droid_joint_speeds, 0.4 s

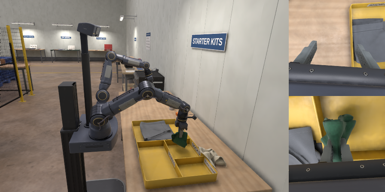R joints -2 58 0 61 -18 63 11, 621 -174 941, 0 8 -100, 0 -100 -8, 15. L joints -1 12 -9 89 -13 55 -14, 520 325 1164, 37 -5 -93, -14 -99 0, 84. Torso joints 580. Base. Camera 173 -1269 1594, 15 94 -30, 99 -15 2

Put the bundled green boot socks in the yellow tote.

[0.03, 0.03, 0.01, 0.01, 0.01, -0.05, -0.02, 0.93, 0.00, 0.00, 0.00, 0.00, 0.00, 0.00, 0.00, 0.23, 0.000, 0.000, 0.000, 0.000]
